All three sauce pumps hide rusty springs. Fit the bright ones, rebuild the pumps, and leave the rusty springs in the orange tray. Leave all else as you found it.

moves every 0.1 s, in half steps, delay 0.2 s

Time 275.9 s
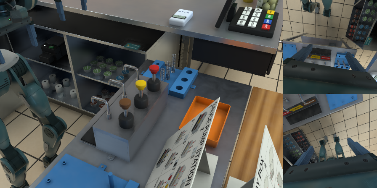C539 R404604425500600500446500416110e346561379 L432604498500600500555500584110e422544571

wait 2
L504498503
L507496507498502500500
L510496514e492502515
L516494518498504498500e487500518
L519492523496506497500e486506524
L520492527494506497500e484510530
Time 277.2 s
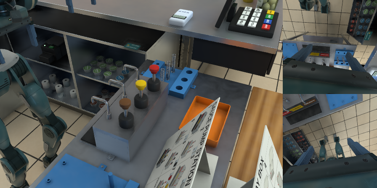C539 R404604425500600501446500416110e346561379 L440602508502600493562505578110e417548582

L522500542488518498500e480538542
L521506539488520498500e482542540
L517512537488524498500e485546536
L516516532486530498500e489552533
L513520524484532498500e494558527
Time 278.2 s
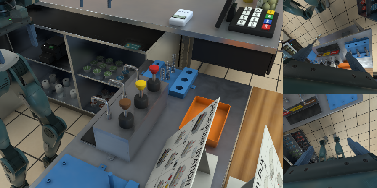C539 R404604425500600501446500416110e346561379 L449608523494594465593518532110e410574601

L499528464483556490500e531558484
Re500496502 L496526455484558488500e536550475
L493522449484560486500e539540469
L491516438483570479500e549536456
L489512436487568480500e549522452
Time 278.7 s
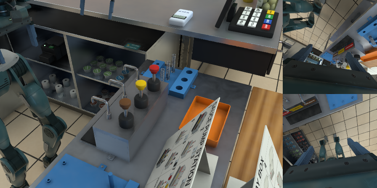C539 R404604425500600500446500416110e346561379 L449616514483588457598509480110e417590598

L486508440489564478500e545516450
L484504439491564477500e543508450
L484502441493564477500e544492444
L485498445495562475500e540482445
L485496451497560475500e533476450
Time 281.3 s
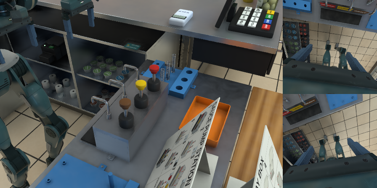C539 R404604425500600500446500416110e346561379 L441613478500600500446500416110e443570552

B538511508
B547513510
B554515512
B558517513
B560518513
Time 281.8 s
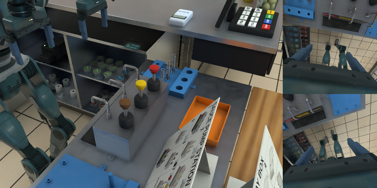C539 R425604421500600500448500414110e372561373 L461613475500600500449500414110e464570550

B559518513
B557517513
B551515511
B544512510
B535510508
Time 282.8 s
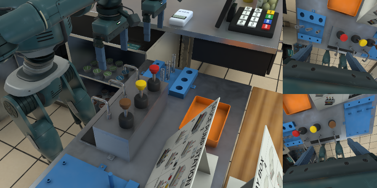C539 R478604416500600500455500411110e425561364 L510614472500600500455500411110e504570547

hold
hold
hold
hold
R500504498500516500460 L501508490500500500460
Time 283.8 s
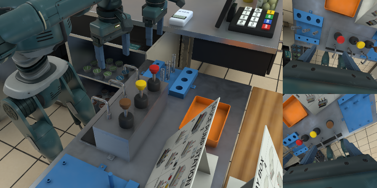C539 R478607415500600500420500439078e424560364 L511619464500600500455500411077e506572539

R507520491500604500500 L507526467500500500466
R507520491500604500500 L503516478
R507520491500606498500 L501508490
R508520489500606498500e494486503 L500502498
R508520489500606498500e497484508
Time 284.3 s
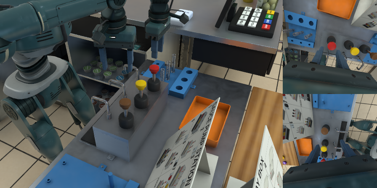C539 R480613412500600500406500535066e423558365 L512626455500600500455500411034e508574530

R507520491500606500500e499488506
R507522491500604500500e501490506
R508522489500604498500e499488508
R508520489500604498500
R507520491500604498500
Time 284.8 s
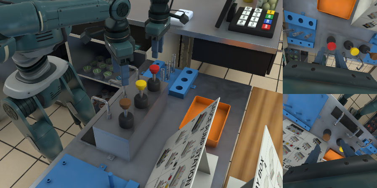C539 R482619409500600500480500598066e422554366 L512626455500600500455500411034e508574531

R507520491500604498500
R508520489500606500500e504484513
R508520489500604500500e504484515
R507520491500604498500e504486513
R507522491500606498500e504488513
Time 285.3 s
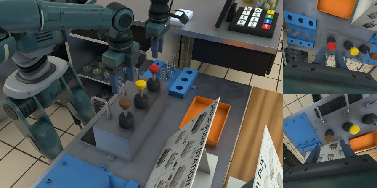C539 R484624407500600500565500576066e423551368 L512626455500600500455500411034e508574531

R508520489500604498500e506486515
R507518491500592498500
R507514493500578498500e504506501
R503512494500556500500e503512494
R503508496500534500500
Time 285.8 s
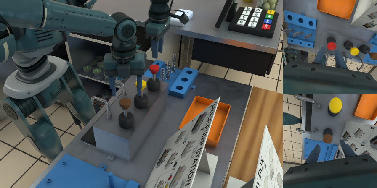C539 R486629404500600500600500492066e424548372 L512626455500600500455500411034e508574531

R502502498500516500500
R500500500
hold
hold
hold
R497510504500502500500
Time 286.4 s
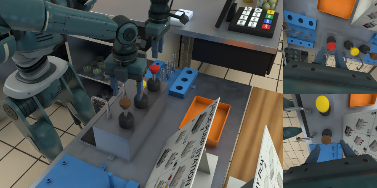C539 R487631404500600500595500470066e425549372 L512626455500600500455500411034e508574531

R493524507500506500500
R490544511500510500500
R488562510500512500500
R491572507500514500500
R497572504500516498500
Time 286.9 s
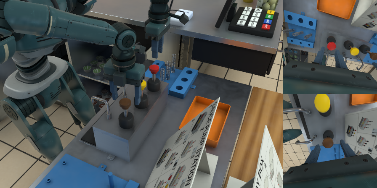C539 R485640406500600500593500463066e427552372 L512626455500600500455500411034e508574531

R500568502500514498500
R500556500500512500500
R500538500500508500500
R500522500500504500500
R500510500
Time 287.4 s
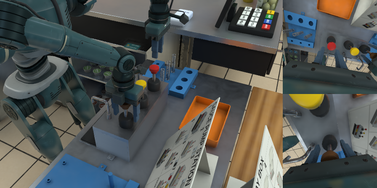C539 R484656406500600500588500452066e432558373 L512626455500600500455500411034e508574531

hold
hold
R500500500500500500476
hold
hold
hold
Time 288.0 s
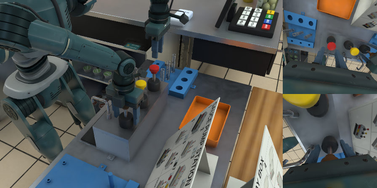C539 R484658406500600500587500452056e433559373 L512626455500600500455500411034e508574531

hold
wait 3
R500500500500454500500e494518483
R500500500500408500500e490534470
R500500498500392502500
R500500498500392502500
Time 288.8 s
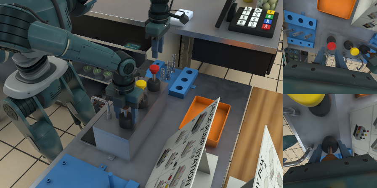C539 R484658406500600500597500474051e432563370 L512626455500600500455500411034e508574531

R500500498500392502500
R500500498497390504500
R500500498497390504500
R500500500497392504500
R502500500495392503500e502508498
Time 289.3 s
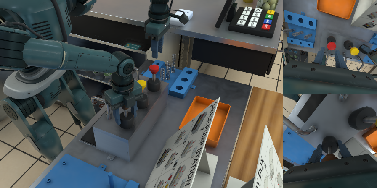C539 R484658406501600501571499570051e430569366 L512626455500600500455500411034e508574531

R502500500496392501500
R502500500496390501500
R502500500496390501500
R502500502496392501500e504506503
R502500502496392501500
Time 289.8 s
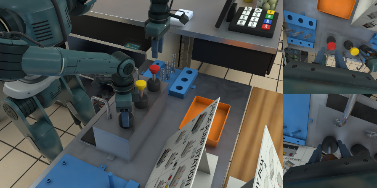C539 R484657406500600501485499599051e430572364 L512626455500600500455500411034e508574531

R502500502496390499500
R502502502498392500500
R499502504498392500500e500506498
R499502504500390500500
R499502504500390500500
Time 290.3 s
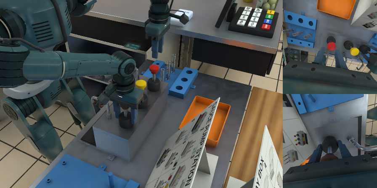C539 R484657406500600500404500528051e430575363 L512626455500600500455500411034e508574531

R499502504500390502500e498504498
R497502504500390502500
R497502504500394502500
R497502504497414504500
R497502504497442504510
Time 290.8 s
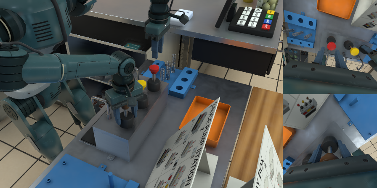C539 R485657406501600500428501431051e429577362 L512626455500600500455500411034e508574531

R497502504498490502509
R498500502498538502500e503492505
R500500500500574500500
R500500500500598500500
R500500500500608500500e505488507
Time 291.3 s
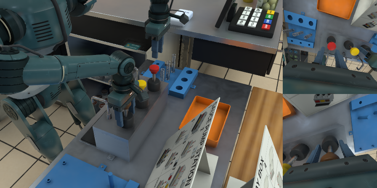C539 R484657406500600500444500417060e429577362 L512626455500600500455500411034e508574531

R500500500500610498500
R500500498500608498500
R500500498500608498500
R500500500500608498500e501486504
R500500502500608498500
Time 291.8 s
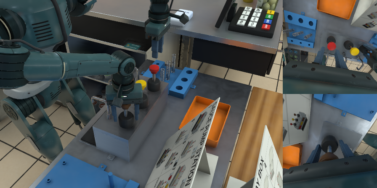C539 R484657406500600500400500503060e430575363 L512626455500600500455500411034e508574531

R500498500500608498500
R500500500500608498500
R500500500500608498500e501484506
R500500500500610498500
R500498500502610498500
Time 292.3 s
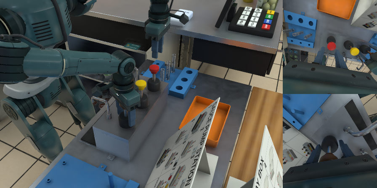C539 R484657406500600500452500588060e430573364 L512626455500600500455500411034e508574531

R500500500502608498500
R500500500500608498500e505482511
R500500500500608500500
R500500500500610500500
R500500500500608498500
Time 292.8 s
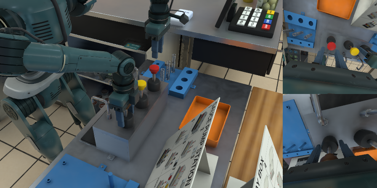C539 R484657406500600500561500580060e431568367 L512626455500600500455500411034e508574531

R500500500500608498500
R500500500500604498500e502498502
R502500500500586498500
R500500500500558500482
R500498500500510500500
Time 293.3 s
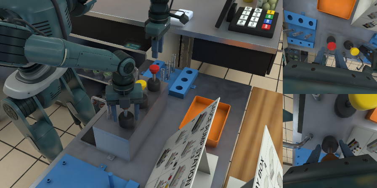C539 R484657406500600500600500499060e431566368 L512626455500600500455500411034e508574531

R500500500500462500500
R500500500500426502500
R500500500500402502500
R500500500500392502500
R500500500499392504490
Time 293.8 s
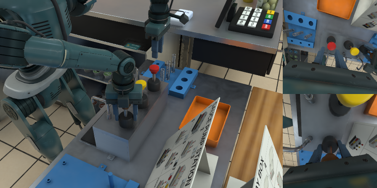C539 R484657406501600500599499515050e431568366 L512626455500600500455500411034e508574531

R500500500497392504500
R500500500497390504500
R500500500497390504500e504508501
R500500500495392503500
R500502500495392503500
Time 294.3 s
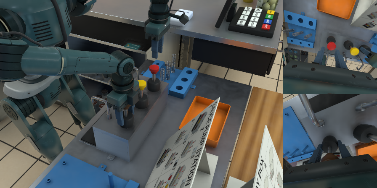C539 R484657406501600501546498589050e429572364 L512626455500600500455500411034e508574531

R500502500495390503500
R500502502494390501500
R500502502494392501500e505502505
R500502502494392501500
R500502502496390499500
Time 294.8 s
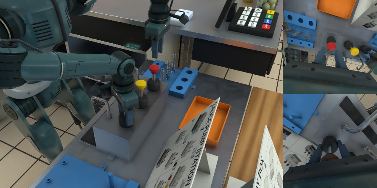C539 R484657406500600502446498584050e429575362 L512626455500600500455500411034e508574531

R500502502496390499500
R500502502496390499500
R500502502498392500500e504502503
R500502502498392500500
R497502504498390500500
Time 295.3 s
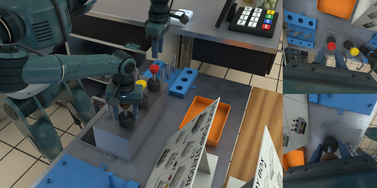C539 R484657406500600501401500486050e429577362 L512626455500600500455500411034e508574531

R497502504498390500500
R498502502498390502500
R498502502498398502500e504502503
R498502502498438502500
R498502502498478500500
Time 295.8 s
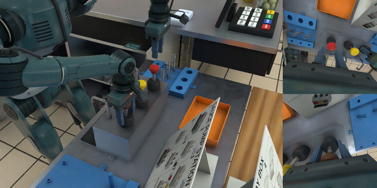C539 R485656406500600501462501407050e429579361 L512626455500600500455500411034e508574531

hold
hold
R500500500500500500500
hold
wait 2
R498500502498524500511
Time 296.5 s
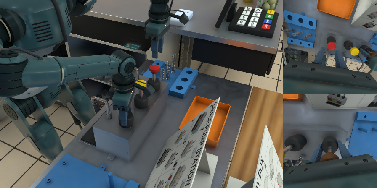C539 R485656406500600501480501402050e429579361 L512626455500600500455500411034e508574531

R496502501498552500500
R498502502500578500500
R500500500500598498500
R500500500500606498500e503492505
R500500500500608498500
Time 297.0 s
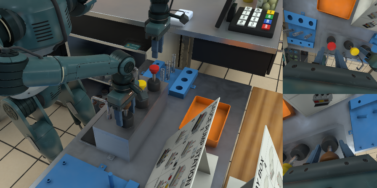C539 R484657406500600500431500428061e429579362 L512626455500600500455500411034e508574531

R500500500500610498500
R500500500500610498500e503492505
R500500500502608498500
R500500500502608498500e501488504
R500500500500610500500
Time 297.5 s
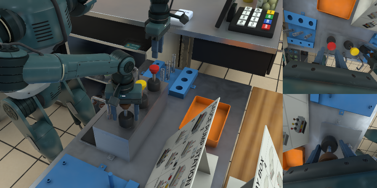C539 R484657406500600500403500523061e429576362 L512626455500600500455500411034e508574531

R502500500500608498500
R500500500500608498500
R500498500500608498500
R500498500500610498500e503486506
R500500500500608498500
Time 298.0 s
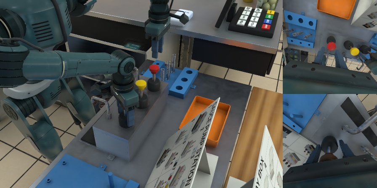C539 R484657406500600500462500592061e430574363 L512626455500600500455500411034e508574531

R500500500500608498500
R500500500502608498500e503486506
R500500500502608498500
R500500500500608498500
R500500500500608500500
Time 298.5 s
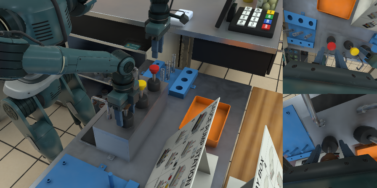C539 R484657406501600500569499573061e430570365 L512626455500600500455500411034e508574531

R500500500500610500500
R500500500500610498500e503480510
R500500500500604498500
R500500500500584498500
R500500498500558498482
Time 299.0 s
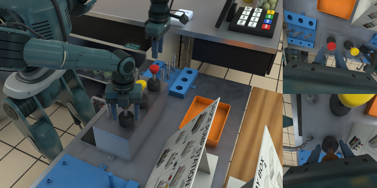C539 R484657406500600500598500478061e431566367 L512626455500600500455500411034e508574531

R500500500500510500500
R500500500500462502500
R500500502500424502500
R500500502500400502500
R498500502499392504500
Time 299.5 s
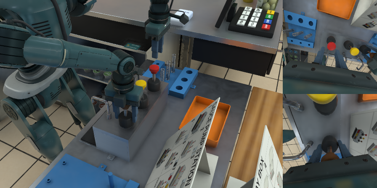C539 R484657406501600499599499484051e431567367 L512626455500600500455500411034e508574531

R498500502499390504500e501512496
R498500502499392504500
R498500502499392506500
R498500502497392506500
R498500502497392504500
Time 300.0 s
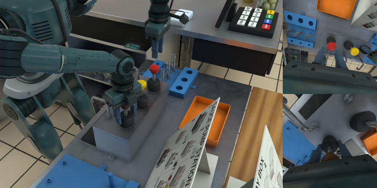C539 R484656406501600501563498577051e430571364 L512626455500600500455500411034e508574531

R498500502495392503500e502504500
R498500502495390503500
R498500502495390503500
R498500502496392501500
R498500502496392501500
